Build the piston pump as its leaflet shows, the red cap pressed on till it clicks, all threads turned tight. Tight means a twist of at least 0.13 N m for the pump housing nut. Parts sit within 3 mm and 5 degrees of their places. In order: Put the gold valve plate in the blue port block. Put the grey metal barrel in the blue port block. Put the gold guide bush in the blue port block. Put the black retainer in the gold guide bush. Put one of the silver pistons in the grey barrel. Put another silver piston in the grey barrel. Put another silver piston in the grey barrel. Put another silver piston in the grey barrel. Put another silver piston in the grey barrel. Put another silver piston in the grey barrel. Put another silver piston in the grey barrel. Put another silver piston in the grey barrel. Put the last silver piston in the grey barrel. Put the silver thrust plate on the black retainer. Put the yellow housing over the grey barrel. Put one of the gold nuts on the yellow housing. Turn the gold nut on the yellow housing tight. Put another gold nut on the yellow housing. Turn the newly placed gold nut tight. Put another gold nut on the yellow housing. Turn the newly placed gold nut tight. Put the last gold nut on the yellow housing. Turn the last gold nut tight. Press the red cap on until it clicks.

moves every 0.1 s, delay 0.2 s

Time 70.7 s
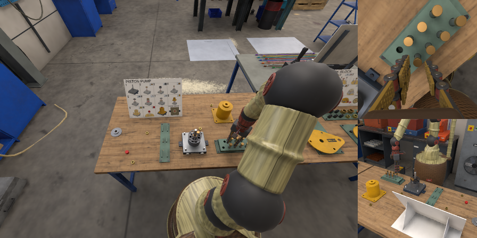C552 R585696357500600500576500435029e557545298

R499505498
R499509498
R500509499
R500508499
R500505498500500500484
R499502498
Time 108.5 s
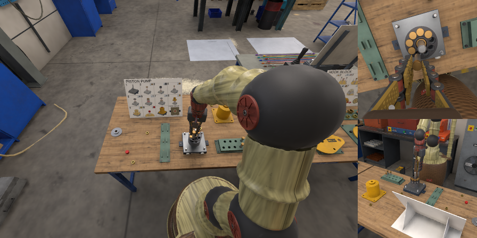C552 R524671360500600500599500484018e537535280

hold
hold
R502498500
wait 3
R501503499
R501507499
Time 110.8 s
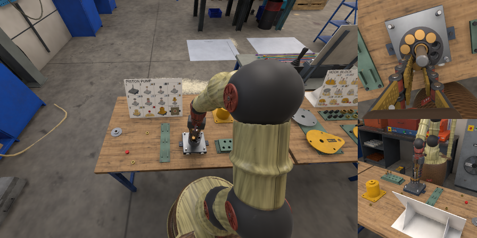C552 R524688360499600500599501484018e535540291

R500499499500499499511
hold
R501499499
hold
hold
hold
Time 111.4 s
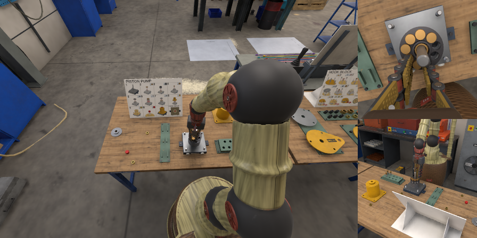C552 R524688360500600500599500485022e535540291

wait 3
R500493499
R500485499
R500474499
R502466498
R506461499500495501500
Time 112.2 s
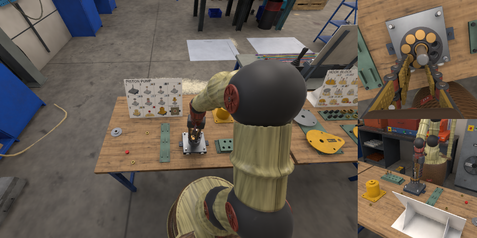C552 R524685360500600500599500485029e535539289

R513462499499489500500
R526472499499484500500
R537485499499481500500
R547500498500481500500
R552509498500481499500
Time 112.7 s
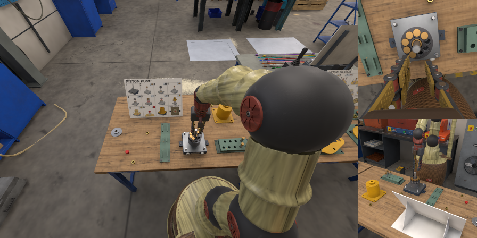C552 R529669360500600500600500497029e538535278

R555516497500483499500
R554519497500484499500
R553521497500484499500
R553522497500485498500
R553522497500485498500
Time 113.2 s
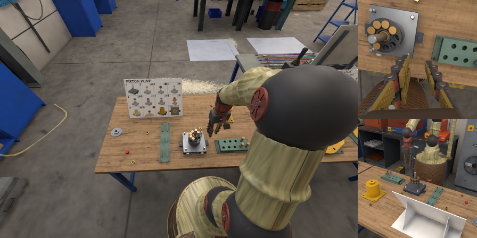C552 R551672359499600500597501525029e542536281

R552522497500485498500
R552523497501485498500
R552523497501485499500
R551522497501485499500
R548520497500486498500
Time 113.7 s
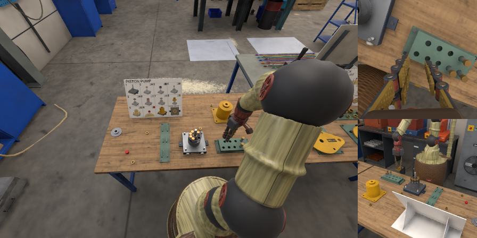C552 R579684358499600500586501551029e552540291

R541518496500488498500
R532514497500491498500
R522509498500493498500
R514505498
R507502498501498499500
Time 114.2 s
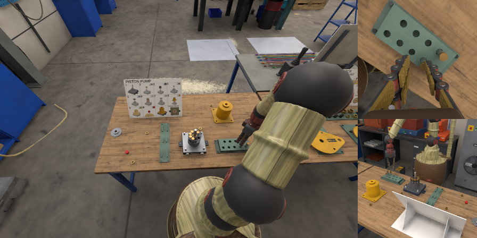C552 R600694357499600500573501569029e564546300

hold
hold
hold
hold
hold
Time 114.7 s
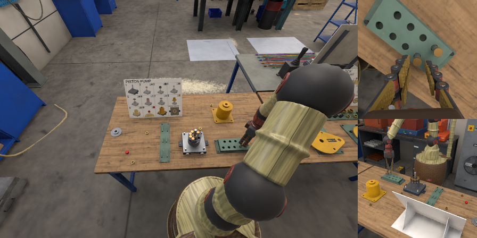C552 R604696357500600500570500572029e566547301

R499498499
R498498499
hold
R499498498
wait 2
R500502499
R500506499
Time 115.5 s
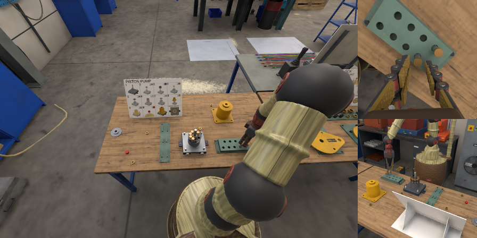C552 R604696357500600500570500572029e566547301

R500509498
R500509499
R500508498
R499506498500500500484
R499503498
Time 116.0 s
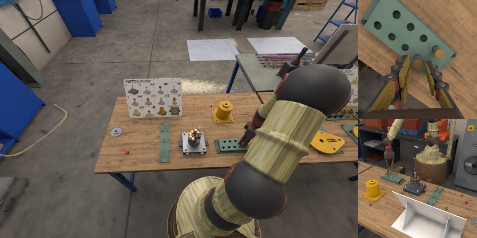C552 R604699357500600500570500572029e567549303

hold
hold
hold
hold
hold
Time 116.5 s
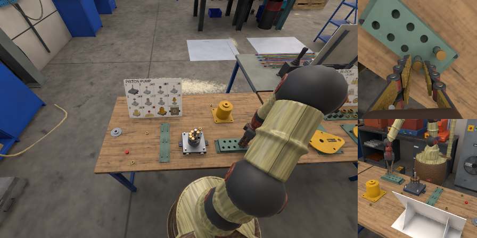C552 R604702357500600500570500572022e568550304

R500498499500500500492
hold
hold
R499492499
R499484499
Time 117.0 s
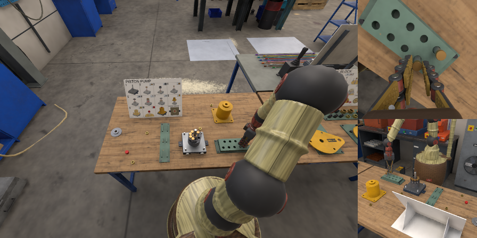C552 R604702357500600500570500572018e568550304

R499474499
R499468498
R496468499
R490473500500501500500
R476477500500503500500
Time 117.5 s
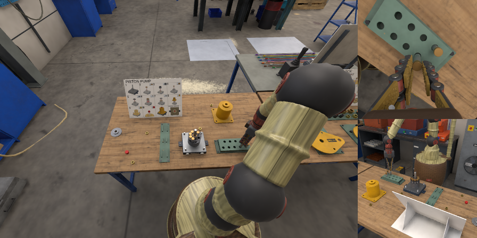C552 R604693357500600500570500572018e565546299

R463476501500505500500
R452475500500505500500
R447475500500505501500
R445478500500505501500
R445481501500505502500
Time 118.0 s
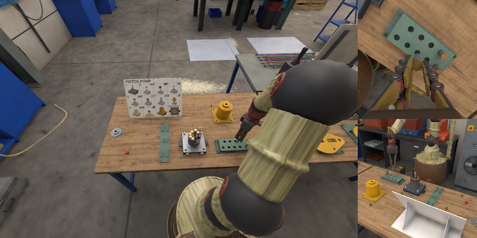C552 R591681358501600500574499568018e554540290

R444485501499505502500
R443487501500506502500
R442491500500506501500
R442492500500505501500
R443495500500505502500
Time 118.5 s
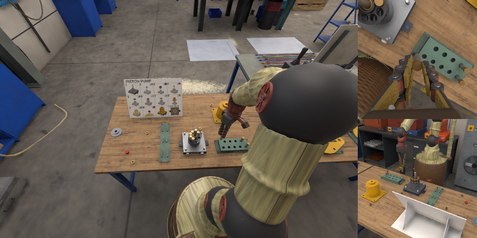C552 R564673359501600500579499561018e544536282

R445496501500505502500
R453497501500505502500
R462498501
R474498500500502502500
R484499500500502501500
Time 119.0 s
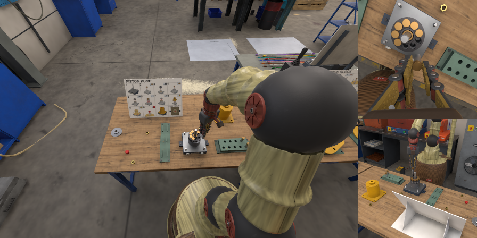C552 R537671359501600500585499553018e539535279

R493498500
hold
hold
R501499499
hold
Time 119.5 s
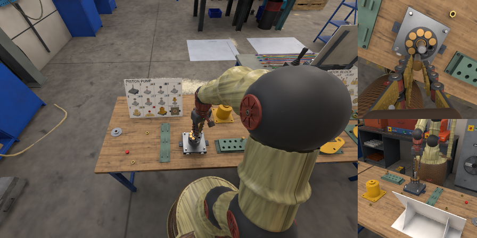C552 R529671359500600500586500551018e538535279

hold
hold
hold
R502499499
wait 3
R500502500
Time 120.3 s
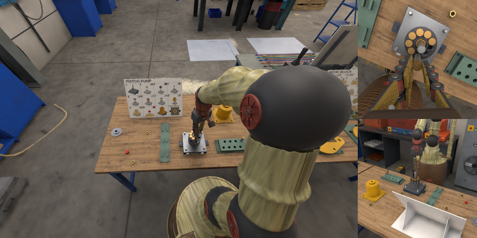C552 R529671359500600500586500551018e538535280

R500506500
R500510499
R501512499
R501514498
R501516499
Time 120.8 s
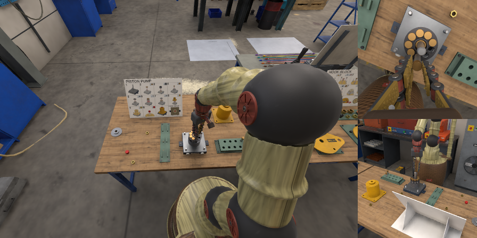C552 R529674360500600499586500551018e537536281

R501515499
R501513499
R501513498
R501514498
R501512499
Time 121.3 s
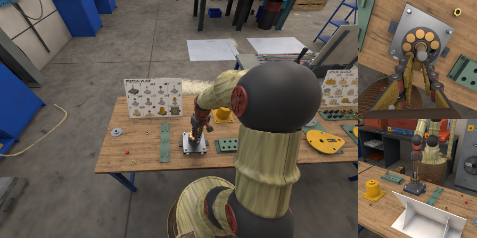C552 R529682359500600499586500551018e537538287

R501508499
R501504499
hold
hold
hold
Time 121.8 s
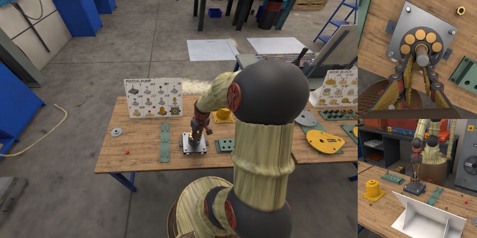C552 R529688359500600499586500551018e537540291

R501498499500500500511
hold
hold
hold
hold
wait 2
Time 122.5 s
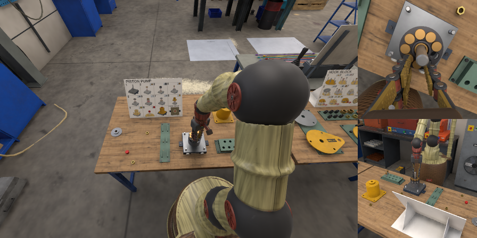C552 R529687359500600500586500551028e537540291

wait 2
R501493499
R501486499
R500475499
R501470498
R505471497500499500500
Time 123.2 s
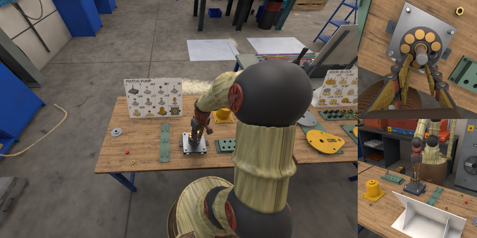C552 R529685359500600500586500551029e537539289

R511480494500498500500
R523491488500496500500
R535499483500495500500
R546506485500494500500
R551510492500494499500
